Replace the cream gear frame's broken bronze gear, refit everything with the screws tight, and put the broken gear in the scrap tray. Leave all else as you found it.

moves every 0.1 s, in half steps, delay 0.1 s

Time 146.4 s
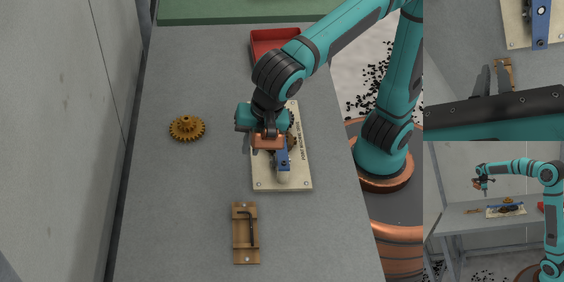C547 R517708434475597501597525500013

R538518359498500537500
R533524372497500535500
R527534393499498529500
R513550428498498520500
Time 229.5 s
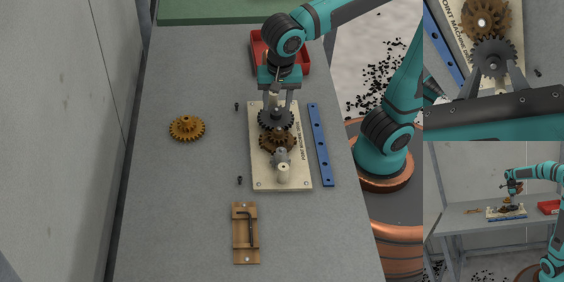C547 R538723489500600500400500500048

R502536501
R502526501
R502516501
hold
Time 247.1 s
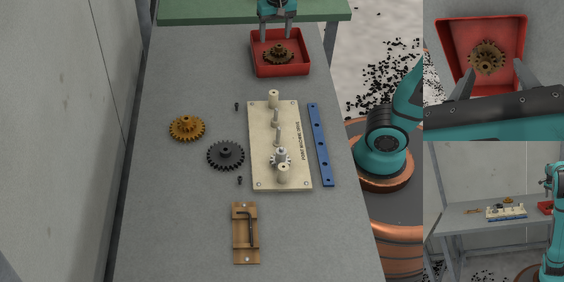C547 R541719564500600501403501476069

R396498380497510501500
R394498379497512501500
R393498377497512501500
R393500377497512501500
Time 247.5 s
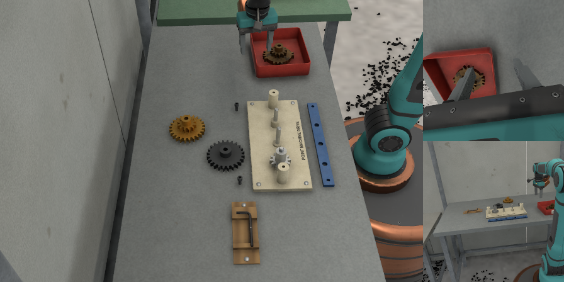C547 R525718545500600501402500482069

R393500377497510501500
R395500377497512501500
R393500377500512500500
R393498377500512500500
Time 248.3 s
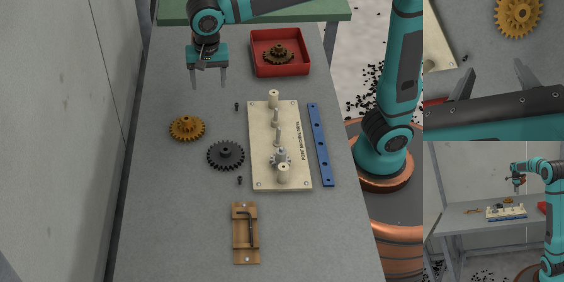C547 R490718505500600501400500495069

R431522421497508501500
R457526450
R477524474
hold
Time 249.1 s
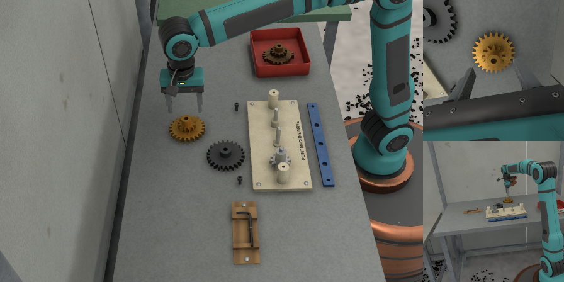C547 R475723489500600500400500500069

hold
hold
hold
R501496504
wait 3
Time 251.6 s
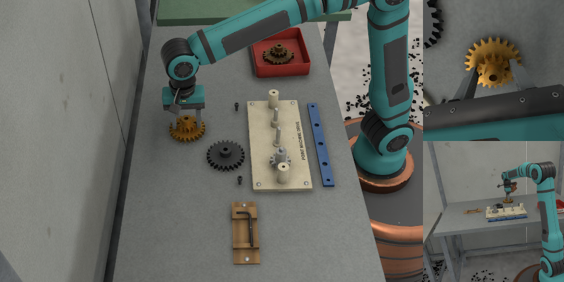C547 R475738489500600500400500496053

R502496501500500500490
R502492501500500500490
R502486501500500500490
R502470501
R501448503
R503426503
R503406503
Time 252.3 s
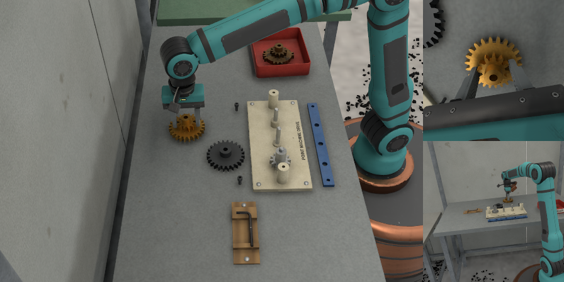C547 R475736489500600500400500496053

R504402501
R504402499
R518414495
R542428488
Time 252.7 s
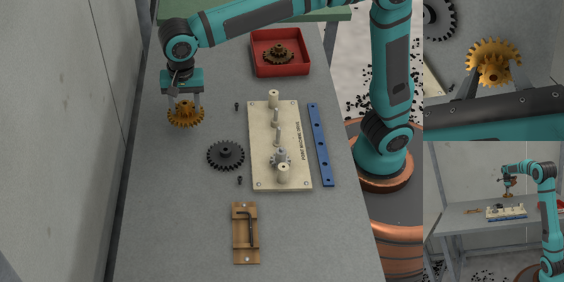C547 R476722489500600500400500496053

R574448480
R606466471
R629480466
R643486461
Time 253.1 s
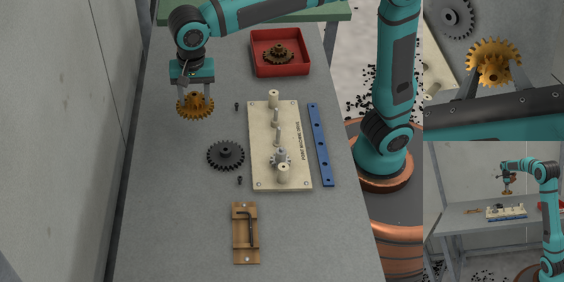C547 R488714486500600500400500496053

R648490460
R648490458
R648492460
R648492460
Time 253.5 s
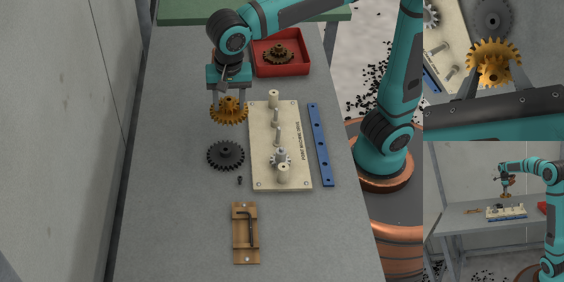C547 R508713480500600500400500496053

R638496463
R620502468
R590508477
R555510486
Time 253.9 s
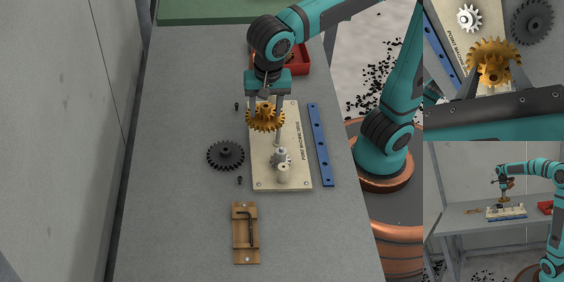C547 R531714473500600500400500496053

R527506494
R511502497
hold
hold
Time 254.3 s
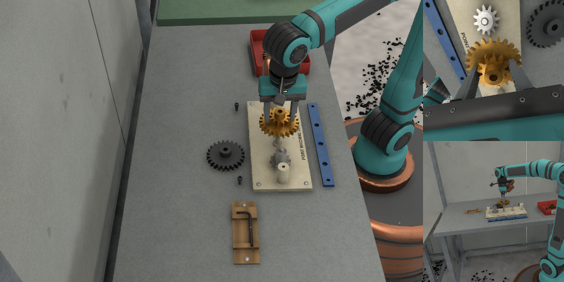C547 R538717471500600500400500496053

hold
R501492503
R501494503500502500500
R503498503500504500500
R503502503500506500500
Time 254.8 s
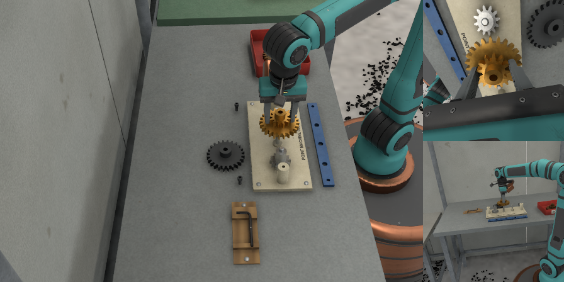C547 R538717471500600500400500497053

R504504501
R502506501499504502500
R502510501
R501514503
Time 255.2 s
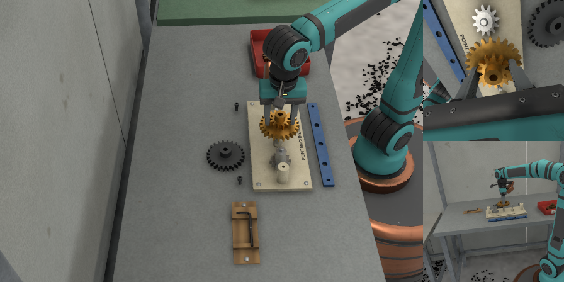C547 R538719471500600500400500500053

R501520503
R501526503
R502530501
R504532501
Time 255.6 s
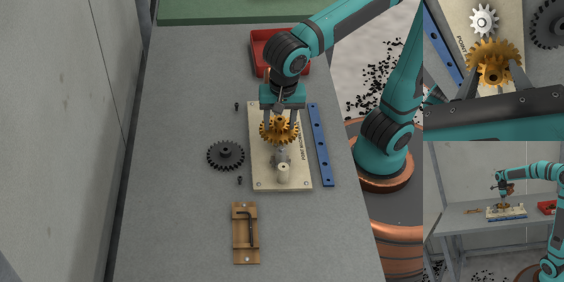C547 R538724471500600500400500500053

R503528503
R503522503
R501516503
R502514501
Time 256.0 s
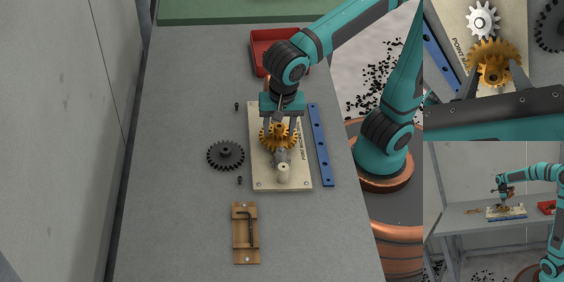C547 R538731471500600500400500500053

R502510501
R502508501
R503502503
R503500503
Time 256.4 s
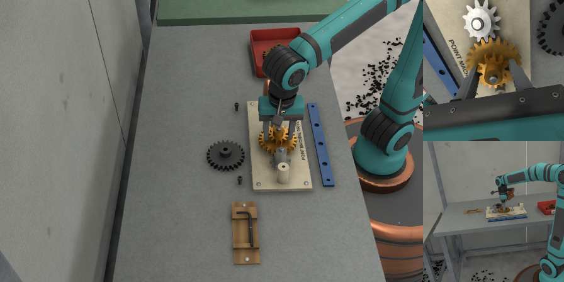C547 R538733471499600500400499500053

hold
hold
hold
R502498501500500500514
hold
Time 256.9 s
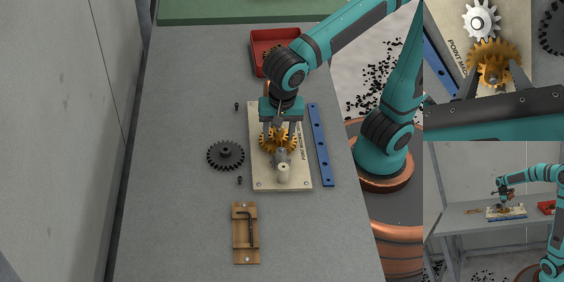C547 R538734471500600500400500500053

hold
hold
R501496503
R501490503
R501474503
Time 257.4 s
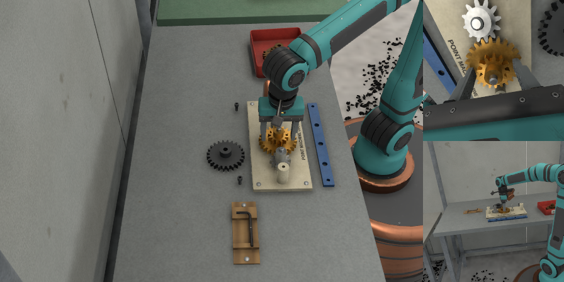C547 R538734471500600500400500500067

R504458501
R500440500
R492430498
R471432493
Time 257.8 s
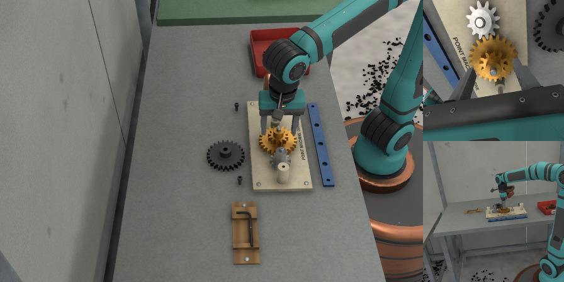C547 R538727471500600500400500500067

R441444487
R410464479
R384480475
R371494470
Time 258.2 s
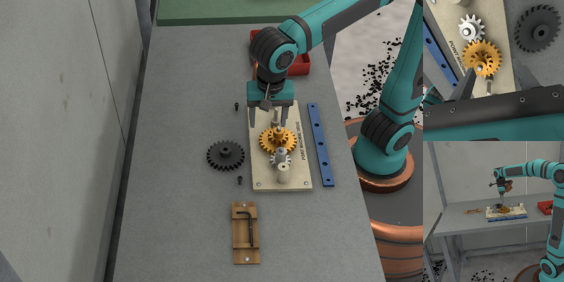C547 R528719469500600500400500500067

R371504470
R388518476
R417532483
R449540490
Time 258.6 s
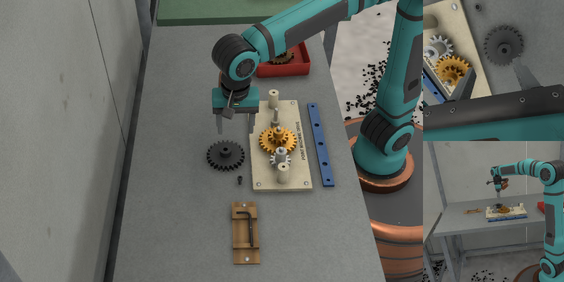C547 R507720464500600500400500500067

R477536494
R492526499
R499514502
hold
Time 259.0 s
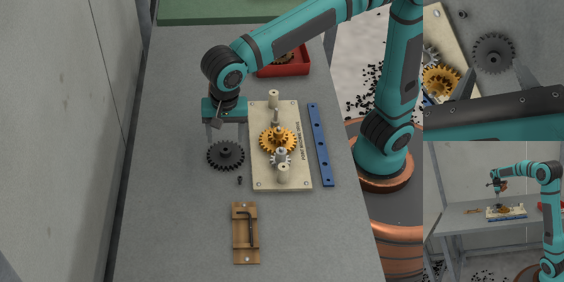C547 R502726463500600500400500500067

hold
hold
hold
R502502501500500500480
R502508501
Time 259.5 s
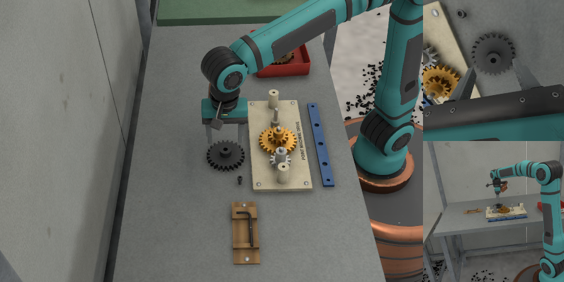C547 R502727463500600500400500500067

R502522501
R503534503
R501542503
R501542503
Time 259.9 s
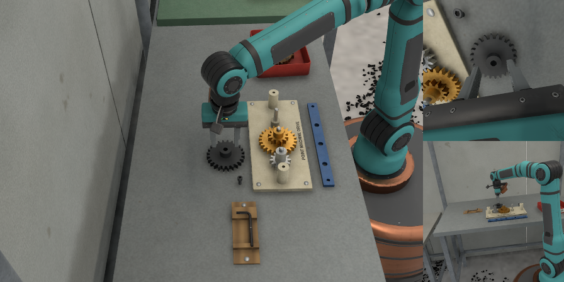C547 R502731463500600500400500500047

R501538503
R501530503
R503520503
R502512501
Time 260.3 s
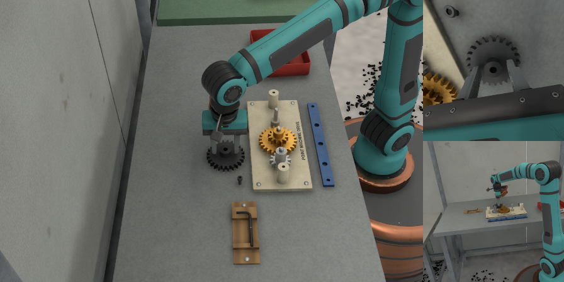C547 R502737463500600500400500500047

hold
R502500501
hold
hold
R501496503500500500460
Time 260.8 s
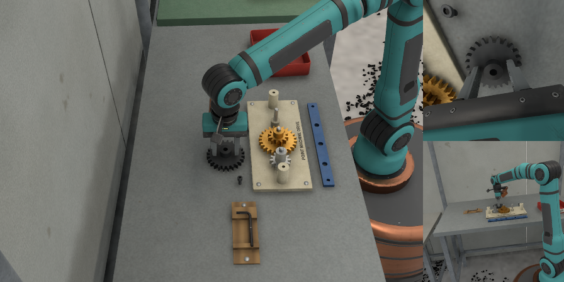C547 R502739463500600500400500500047

R501498503500500500460
R502498501500500500460
R502498501500500500490
R502494501500500500490
R502486501500500500490
R502468501
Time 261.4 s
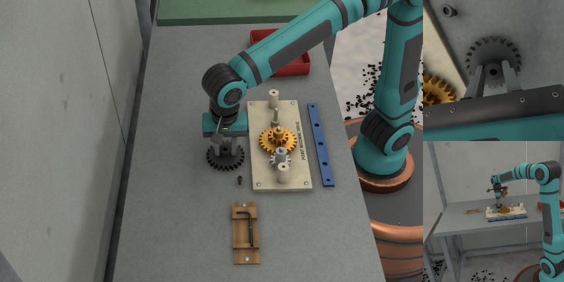C547 R502738463500600500400500500032

R502446501
R503424503
R503408503
R503402503
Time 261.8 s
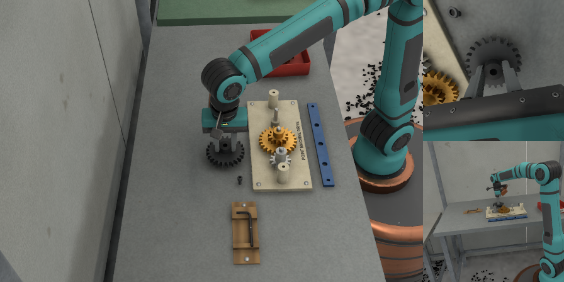C547 R502731463500600500400500500032

R507404504
R522416516
R546434534
R574454556
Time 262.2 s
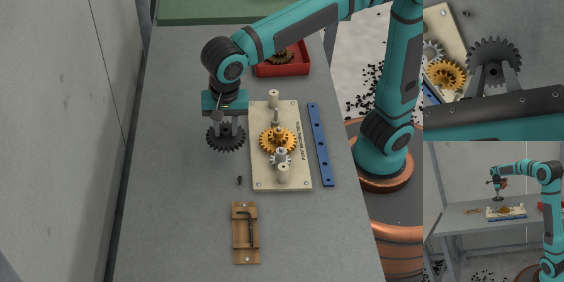C547 R503719464500600500400500500032

R602470575
R619482587
R626490592
R619498585
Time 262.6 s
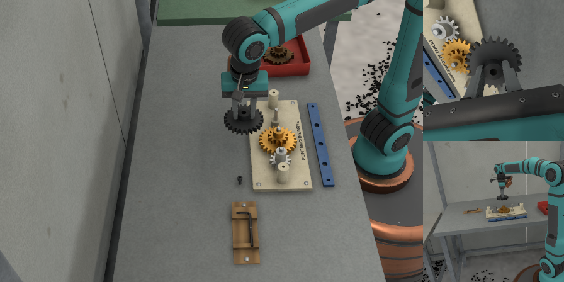C547 R517714474500600500400500500032

R604504576
R578510557
R549512537
R525510519
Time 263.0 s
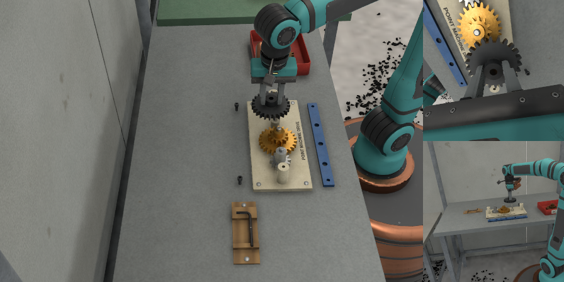C547 R535715487500600500400500500032

hold
R506498502
hold
hold
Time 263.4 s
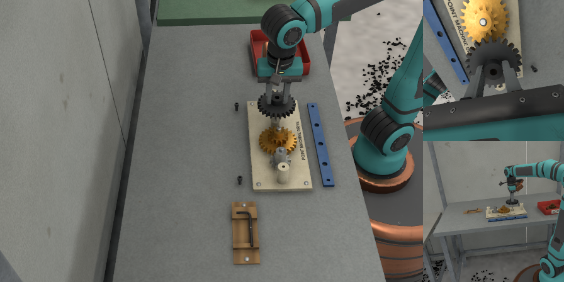C547 R538717489500600500400500500032

hold
R502494501500504500500
R502496501500506500500
R501500503500512500500
R503504503500516500500
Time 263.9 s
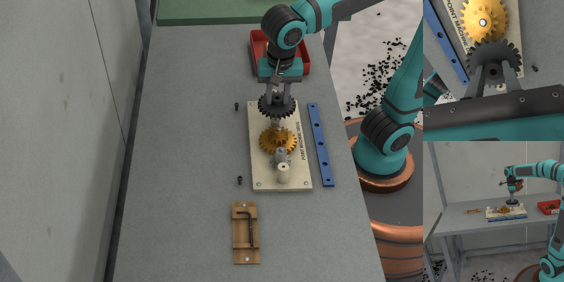C547 R538717489500600500400500503032

R503506503500518500500
R504506501499516502500
R502508501
R502514501500506500500
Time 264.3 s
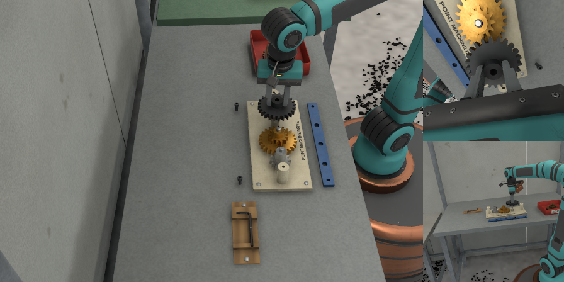C547 R538720489499600500401500512032

R502520501
R502526501
R502526501
R502522501
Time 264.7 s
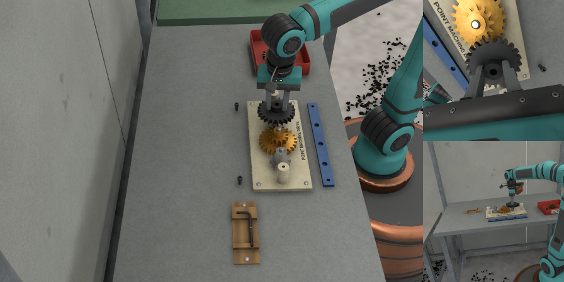C547 R538724489500600500401500513032

R502518501
R502514501
R503512503
R501508503
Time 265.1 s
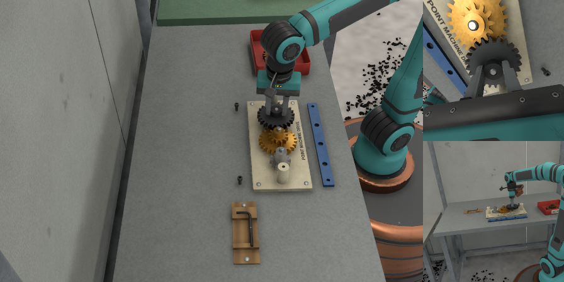C547 R538728489500600500401500513032

R502504501
R502502501
hold
hold
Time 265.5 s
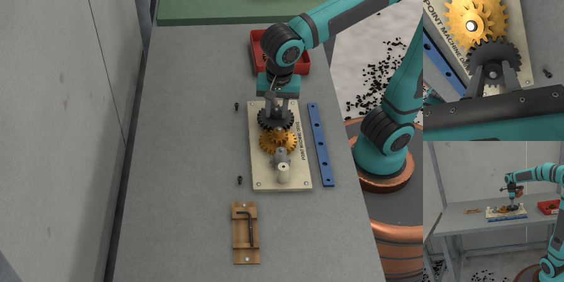C547 R538730489500600500401500513032

hold
R501498503500500500512
hold
hold
R502500501
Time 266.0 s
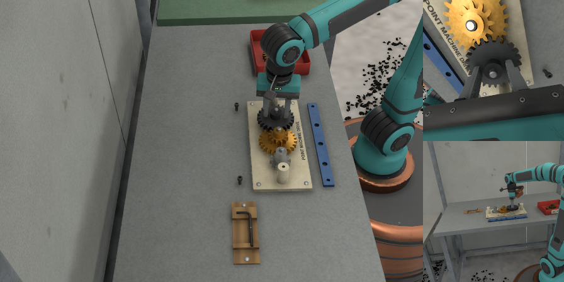C547 R538730490500600500401500513044

R502496501
R502490501
R502476501
R502460501
R510448495
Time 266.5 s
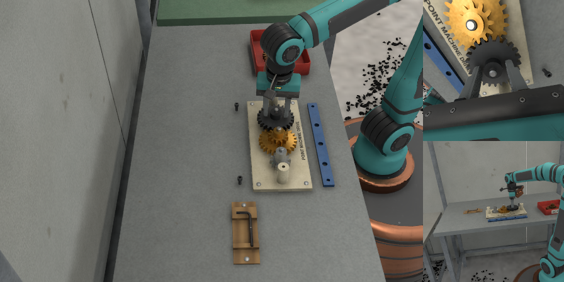C547 R538729490500600500401500513044

R525442489500496500500
R550450476500494500500
R578464462500490500500
R600480451500488500500
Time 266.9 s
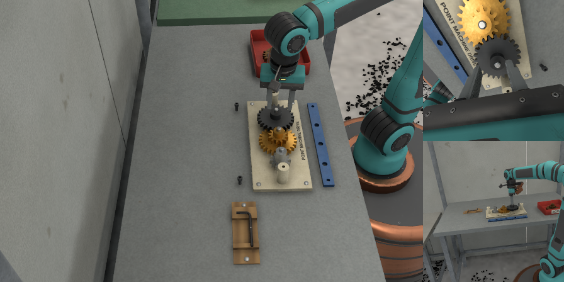C547 R542720487500600500401500511044

R617492444500486500500
R615504445498486499500
R600520453498486499500
R574538465
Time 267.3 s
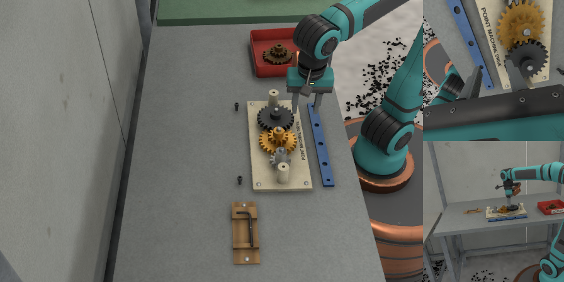C547 R558718479499600501400499505044

R545556477
R525560489
R510550495
R504532499
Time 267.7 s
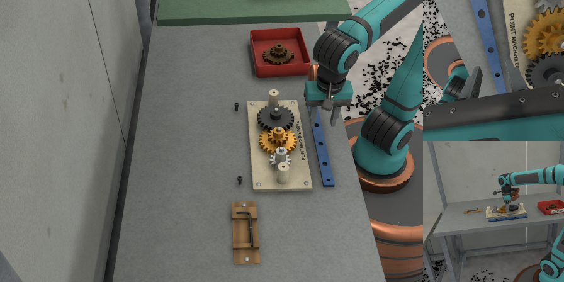C547 R567726475500600500400500501044

R502514501500498500500
hold
hold
R502500501500500500500
